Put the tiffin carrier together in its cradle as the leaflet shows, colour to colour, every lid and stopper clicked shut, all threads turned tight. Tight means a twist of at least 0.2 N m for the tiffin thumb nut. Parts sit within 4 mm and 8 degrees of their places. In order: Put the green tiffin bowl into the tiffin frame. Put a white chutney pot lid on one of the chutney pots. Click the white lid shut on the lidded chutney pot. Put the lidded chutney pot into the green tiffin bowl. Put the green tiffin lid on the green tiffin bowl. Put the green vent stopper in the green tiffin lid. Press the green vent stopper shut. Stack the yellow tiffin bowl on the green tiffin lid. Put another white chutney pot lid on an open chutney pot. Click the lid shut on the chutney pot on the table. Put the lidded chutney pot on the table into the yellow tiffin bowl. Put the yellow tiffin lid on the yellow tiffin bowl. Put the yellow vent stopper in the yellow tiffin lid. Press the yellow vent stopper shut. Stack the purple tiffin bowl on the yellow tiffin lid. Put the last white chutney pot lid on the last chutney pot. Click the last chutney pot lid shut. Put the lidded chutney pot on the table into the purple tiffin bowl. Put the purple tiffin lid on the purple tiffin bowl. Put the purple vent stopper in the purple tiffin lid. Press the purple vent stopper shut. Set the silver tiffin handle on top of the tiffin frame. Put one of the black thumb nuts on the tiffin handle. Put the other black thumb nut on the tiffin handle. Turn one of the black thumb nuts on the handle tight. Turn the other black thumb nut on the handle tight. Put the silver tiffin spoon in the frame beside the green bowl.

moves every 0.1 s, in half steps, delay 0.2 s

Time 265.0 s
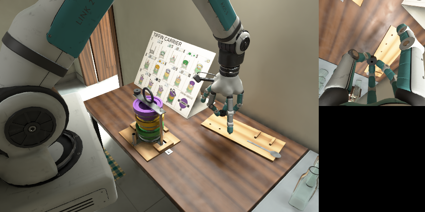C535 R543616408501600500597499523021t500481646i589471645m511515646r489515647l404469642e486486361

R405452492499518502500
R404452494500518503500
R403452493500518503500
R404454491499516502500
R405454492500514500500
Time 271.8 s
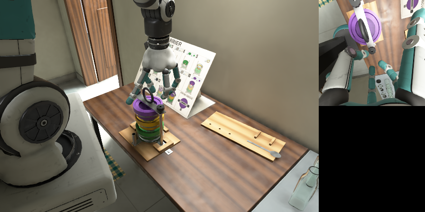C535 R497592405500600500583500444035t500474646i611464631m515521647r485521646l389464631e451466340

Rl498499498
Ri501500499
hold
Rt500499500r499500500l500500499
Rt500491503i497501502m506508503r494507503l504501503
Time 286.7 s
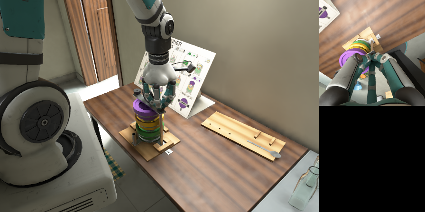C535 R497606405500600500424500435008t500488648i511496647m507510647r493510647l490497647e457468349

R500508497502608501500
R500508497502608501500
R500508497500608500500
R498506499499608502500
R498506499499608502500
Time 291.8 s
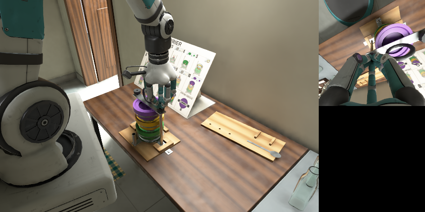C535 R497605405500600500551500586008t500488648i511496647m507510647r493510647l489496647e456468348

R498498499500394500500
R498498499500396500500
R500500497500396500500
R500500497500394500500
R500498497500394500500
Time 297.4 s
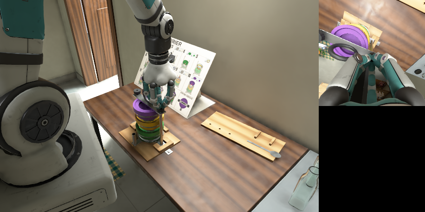C535 R497606405500600500545499411008t500488648i511496647m507509647r493510647l489496647e456468349

R500498497500394500500
R500498497500394500500
R498498499500394500500
R498498499499396502500
R500500497499396502500
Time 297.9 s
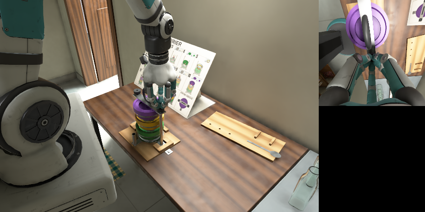C535 R497606405501600500598499479008t500488648i511496647m507510647r493510647l489496647e456468348

R500500497500394500500
R500498497500394500500
R500498497500394500500
R500498497500394500500
R500498497500394500500
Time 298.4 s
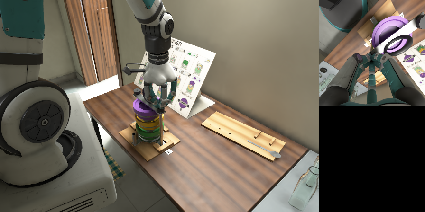C535 R497606405500600500571500570008t500488648i511496647m507510647r493510647l489496647e456468348

R498498499500396500500
R498500499500396500500
R500500497500394500500
R500498497500394500500
R500498497500394500500
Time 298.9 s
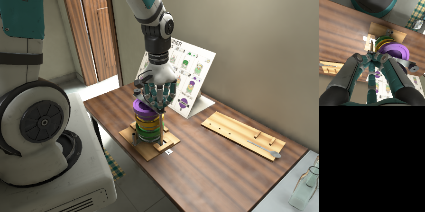C535 R497606405500600500481500598008t500488648i511496647m507510647r493510647l489496647e456468349

R500498497500394500500
R500498497500394500500
R500498497500394500500
R498498499500396500500
R498498499500396500500
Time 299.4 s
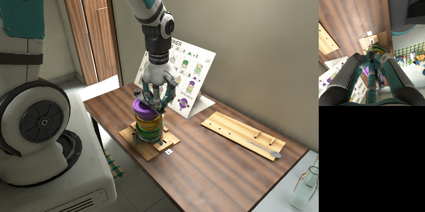C535 R497606405500600500407500537008t500488648i511496647m507510647r493510647l489496647e456468348

R500498497500394500500
R500498497500394500500
R500500497500398500500
R500504497502430501500
R500510497
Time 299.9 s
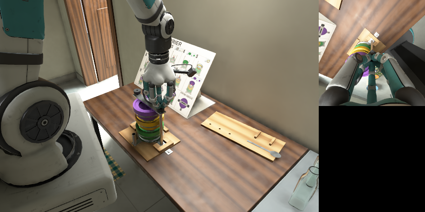C535 R497606405500600499417500444008t500488648i511496647m507510647r493510647l489496647e457468349

R500510497500530500500
R500508497500578500500
R500508497500602500500i499500499l502500499
R498508496500608500500m499498499
R497508497500608500500
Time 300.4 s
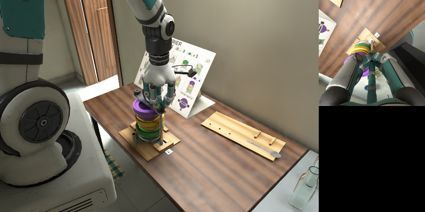C535 R497606405500600500401500484008t500488648i511496647m507509647r493510647l489497647e457469349

R500506497500608500500m498498499l502500499
R500506497500608500500l503500499
R500506497500608500500i499501500l502500499
R500506497500608500500l501500500
R500506497500608500500m497498499
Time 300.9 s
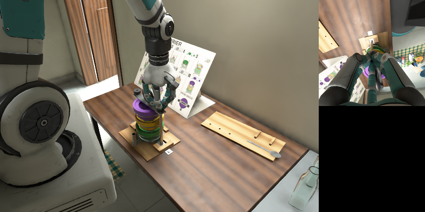C535 R497606405500600500433500574007t500487648i511496647m507509647r493509647l489496647e457469349

R500506497500608500500
R500506497500608500500m498499500
R500506497500608500500i499502500
R500506497502608501500i499501500m498499499
R500506497502608501500
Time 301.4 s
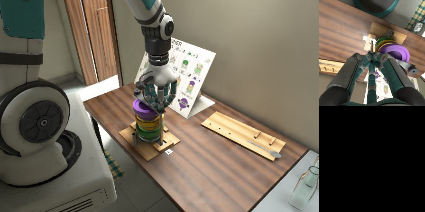C535 R497606405501600500515500599007t500487648i511496647m507508647r493509647l489496647e457469349

R500506497500608500500m499500499
R498506499499608502500
R498506499500608500500i499501499l502501499
R500506497500610500500
R500506497500608500500
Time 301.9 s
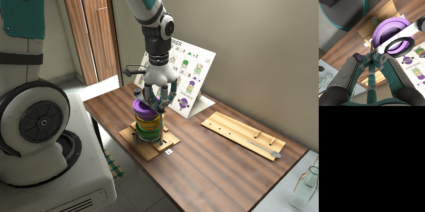C535 R497606405500600500591500542008t500487648i510496647m507509647r493510647l489497647e457469349

R500506497502608501500m499499500
R500506497502608501500l503500499
R498506496500608500500i499501500
R497506497500608500500l502500500
R497506497500608500500l501500500
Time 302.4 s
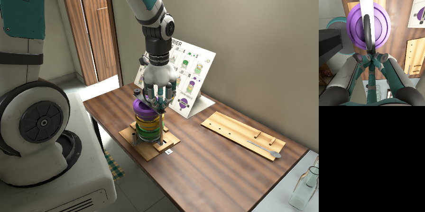C535 R497607405500600500585500447007t500487648i511496647m507509647r493510647l489497647e457469349

R498506496500608500500
R498506496500608500500m499499499
R498506496502608501500m498499499
R498506496502608501500
R498506496500590500500
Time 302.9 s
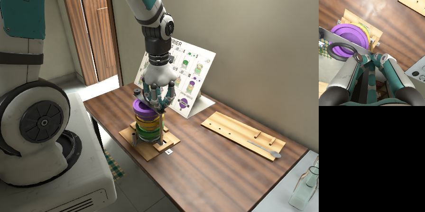C535 R497607405500600500492500400008t500488648i511496647m507509647r494510647l490497647e457469349

R497506497500548500500m499499500
Ri499501499
hold
Rm498499499
R500502497
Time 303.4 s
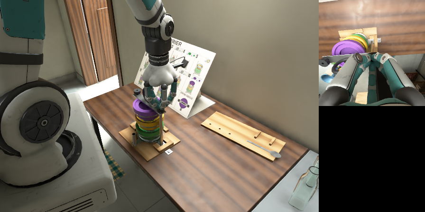C535 R497607405500600500463500407008t500488648i511496647m507509647r494510647l490497647e457469349

R500496497
R498494499500482500500
R498494496500440500500
R500496497500408500500m499499499
R500498497500396500500
R500498497500394500500
R500498497500394500500
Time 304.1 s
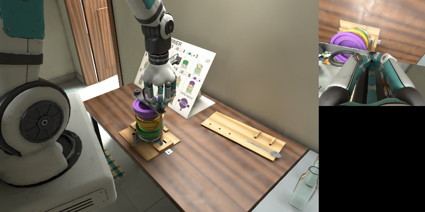C535 R497606405500600500511500401008t500488648i511496647m507509647r493510647l489497647e456468349

R500498497500396500500
R500500497500396500500
R498500499500394500500
R498498499500394500500
R500498497500394500500
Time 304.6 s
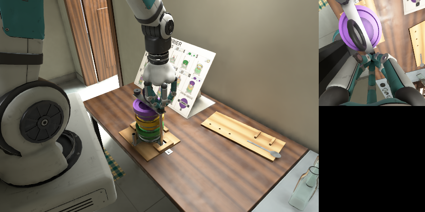C535 R497606405500600500593500463008t500488648i511496647m507510647r493510647l489497647e456468349

R500498497500394500500
R500498497500394500500
R500498497500394500500
R500498497500396500500
R500498497500396500500
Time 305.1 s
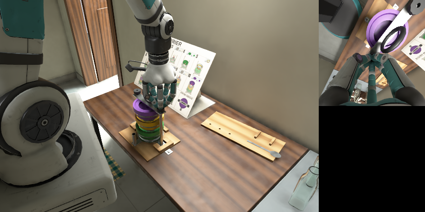C535 R497606405500600500587500550008t500488648i511496647m507510647r493510647l489497647e456468348

R500500497500394500500
R498500499500394500500
R498498499500394500500
R500498497500394500500
R500498497500394500500
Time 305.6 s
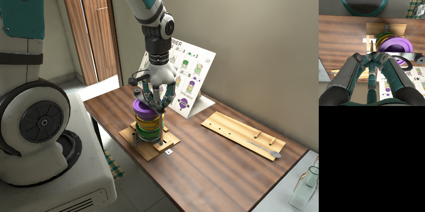C535 R497606405500600500506500600008t500488648i511496647m507510647r493510647l489497647e456468349

R500498497500396500500
R500498497500396500500
R500498497501394498500
R500498497501394498500
R498498499500394500500
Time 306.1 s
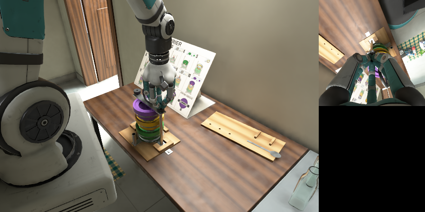C535 R497606405500600500420500560008t500488648i511496647m507510647r493510647l489497647e457468348

R498500499500394500500
R500500497500394500500
R500498497500394500500
R500498497500402500500
R500506497500440500500
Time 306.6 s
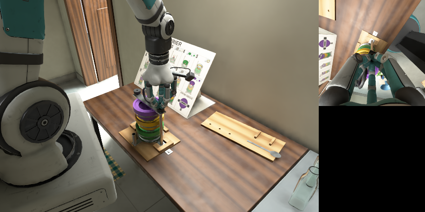C535 R497606405500600500406500465008t500488648i511496647m507510647r493510647l489497647e457468349

R500512497500486500500
R500508497500540500500
R498506496500584500500
R498506496500604500500
R498506496500608500500i499501500
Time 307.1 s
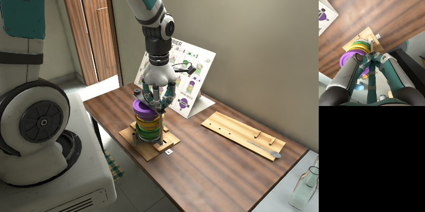C535 R497607405500600500409500460008t500488648i511496647m507509647r494510647l490497647e457469349

R500506497500608500500m499499500l501500499
R498506496500608500500
R498506496500608500500
R500506497500608500500
R500506497500608500500l501500500
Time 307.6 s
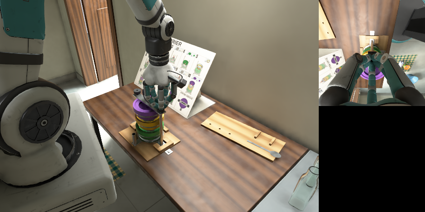C535 R497607405500600500416500554007t500488648i510496647m507509647r493510647l489496647e457469349

R500506497500608500500
R500506497500610500500
R500506497500610500500i499502500m499499500
R498506499502608501500i499502499m499499499
R500506497502608501500i499503499
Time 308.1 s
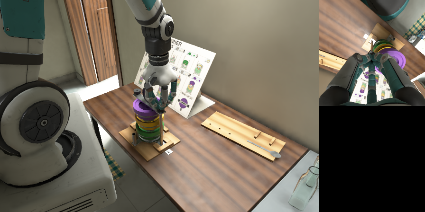C535 R497607405500600500500500600007t500488648i510496647m507509647r493510647l489497647e457469349

R500506497500608500500i499502500
R498506499500608500500i499501500m499500500
R500506497500608500500
R500506497502608501500
R500506497502608501500
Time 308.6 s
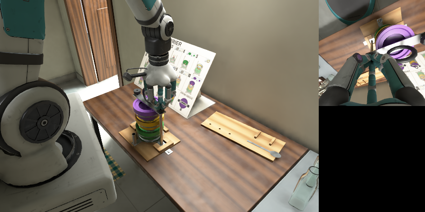C535 R497607405501600500577500563008t500487648i510496647m507509647r494510647l489497647e457469349

R500506497500608500500
R498506496500608500500
R498506496500610500500
R501506496500610500500
R501506496499608502500
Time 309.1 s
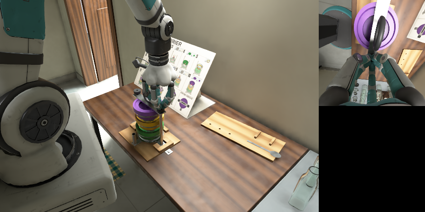C535 R497607406501600500595500470008t500487648i510495647m508509647r494510647l489497647e457469349

R499506494502608501500m497500499
R498506496500608500500
R498506496500608500500i500502500
R498506496500608500500m498499500
R498506496500608500500m499499500
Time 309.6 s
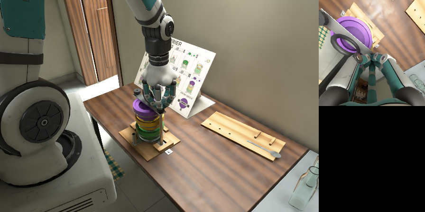C535 R497607405500600500527500404008t500487648i510495647m507509647r494510647l489497647e457469349

R498506496499582502500
R498506496499540502500
Rm498500499
Ri501502499m497500499
Ri501503499
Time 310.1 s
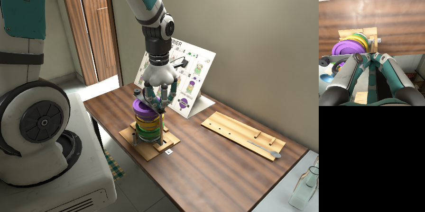C535 R497607406500600500462500407008t500487648i510495647m508508647r494510647l489497647e457469350

R498500496t500498499i504501500m501503500r498501500l497499500
R499492494t500495499i506499500m503506500r496504500l494498500
R498488496502474501500t500492499i509498500m505508500r495507500l491497500
R500492497502432501500t500490500i510497500m506509500r494509500l489497500
R500496497501406498500i508497500m505507500r495507500
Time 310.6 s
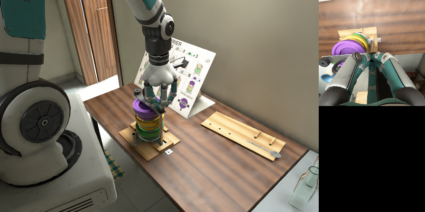C535 R497606405500600500469500405016t500483647i515495647m509513647r491513647l485495647e456468349

R500498497501398498500
R498498499500396500500
R500498497500396500500
R500498497500398500500
R498500496500398500500t500498500
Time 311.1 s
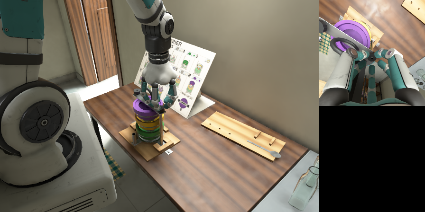C535 R497605405500600500558500419031t500477647i523493647m514520647r486519647l477493647e456468348

R498500499500396500500
R500498497500396500500
R500498497500396500500
R500498497500398500500
R498500499500398500500
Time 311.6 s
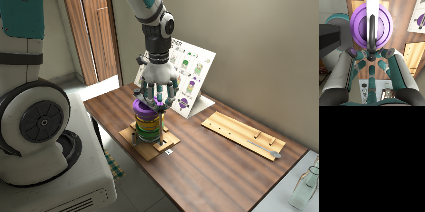C535 R497605405500600500600500502033t500475647i523493647m514520647r486519647l477493647e456468348

R498500496500396500500
R495500493500396500500i499493501
R494500495500396500500i502494501
R497500497498398499500i501497501
R500508497500430500500i501499500
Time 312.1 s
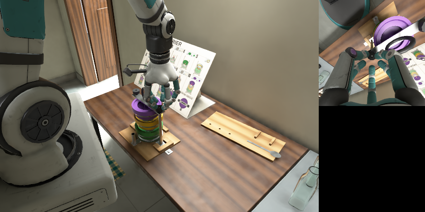C535 R497605405500600500563500577033t500475647i522493646m514520647r486519647l477493647e456468348

R500518497500472500500
R500522497i500501500
R500518497
R500510497
hold
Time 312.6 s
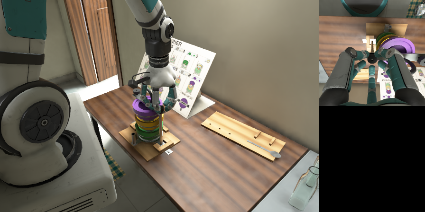C535 R497609405500600500527501596033t500475647i524492647m514520647r486519647l477493647e458470351

hold
Rt500501500i499500500m499499500r501499500l502500500
Rt500504500i495501500m497496500r503496500l505501500
Rt500508500i492502500m495493500r505493500l508502500
Rt500510500i490503500r503495500l506502500
Rt500505500i500500499m498497500r503495500l506502500
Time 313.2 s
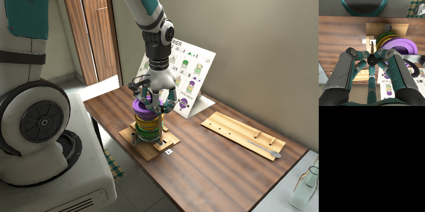C535 R497610405500600500527500596026t500479647i521493647m512517647r488517647l480493647e459470351

Rt500503498i495502497m497496497r503496498l504501498
Rt500508495i487504493m492488493r508489493l512504493
Rt500512493i481506490m489484489r511486489l516505490
R500498497501502498500
R500498497501520498500l515506491
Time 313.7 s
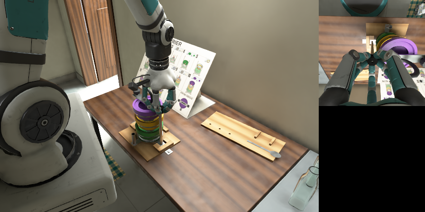C535 R497610405500600500527500596021t500481647i519494647m511516647r490514647l484494647e459470351

R500498497500544500500t500513492i480506488m489483488r511485489l517506489
R501498498500556500500t500511494i484506491m490486491r509487492l514505492
R500498497500560500500m489487491l515503492
R498498499500560500500i483509490m487487490r507486491
R500498500500558500500t500513493i482511489m485486489r508483490l518501490
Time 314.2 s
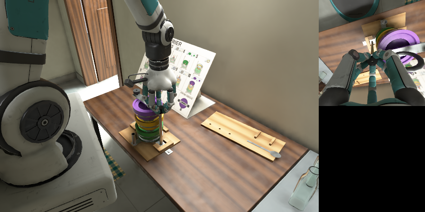C535 R497610405500600499566500575020t500482646i518491647m513514647r492515647l484497646e459470352

R500498500501540498500t500514492i480512487m484485487r509481488l520502488
R500498497501518498500t500515491m483484486r509481487l521501487
Ri480513487m483485487
Rt500515492l521500488
Ri480514487m482485487r508480488
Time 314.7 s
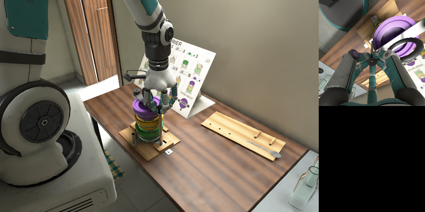C535 R497610405500600500582500558020t500482646i518492647m513514647r492515646l484496646e458470352

hold
R500496500500498500500t500513493i482512489m486486489r508484490l518502490
R500496500500480500500t500506497i493505496m494494496r503493496l508500496
R501498498500458500500t500499500i500499500m501500500r501500500l500501500
R500498497500444500500i500499500r501501500l500501500
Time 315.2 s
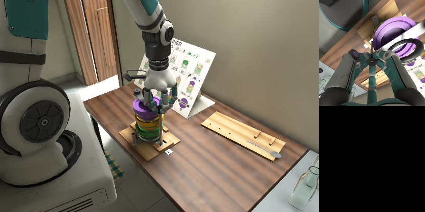C535 R497610405500600500578500563020t500481646i518493647m512514647r491515647l483495647e459470352

R500498497500440500500i500499500m502500500l500501500
R500498497500440500500t500500499i500499499r501501499l500501499
R500498497500442500500t500499499i501498499m502500499r500502499l498500499
R500498497500460500500t500498499m502501499l498500499
R498498496500484500500
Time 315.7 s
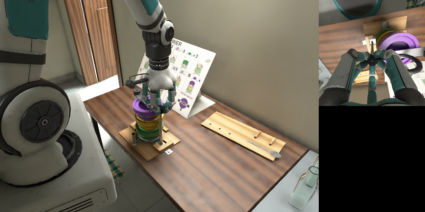C535 R497610405500600500534500594025t500479646i521491647m514516647r490516647l482495647e459470351

Rt500500501
R498500499t500501500
Rt500499500i499503499m499501500r499498500l501499500
Rt500502500i496504500m496498500r501496500l504500500
Rt500504500m494495500r501495500
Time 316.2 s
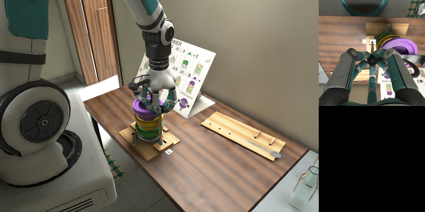C535 R497610405500600500527500596027t500478646i521491647m514518646r489517646l480494646e459470352

Rt500507500i498502500m497497500r502496500l504501500
R500498497t500501500m500499500r500499500l501500500
Rt500504497i491504495m496494495r505493495l508502495
Rt500509494i483506491m490487491r510487491l515505491
Rt500513492i480507488m488484488r512484488l518506488
Rt500509495i484505491m491488492r509488491l513504492
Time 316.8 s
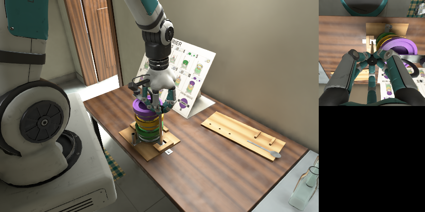C535 R497610405500600500527500596021t500481646i519493647m511515646r490514646l484495646e459470352

R500496497502520501500i485505492r509488492
R500496497500544500500l513504493
R500496497500558500500r508488492
R498496499501560498500t500510495i484509490m488488491r508485491l515503492
R498496499501560498500t500512494i482511489m485488490r507483490l518501491
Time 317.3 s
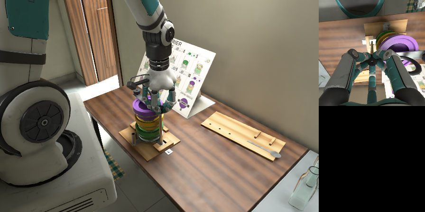C535 R497610405500600500552501586020t500481646i518491647m513513646r493515646l483497645e459470352

R498496499500560500500t500513493i481513487m483487488r507481488l520500489
R498496499500542500500
Ri482514487r507480488l520499489
Rm482488488r506480488l520498489
hold
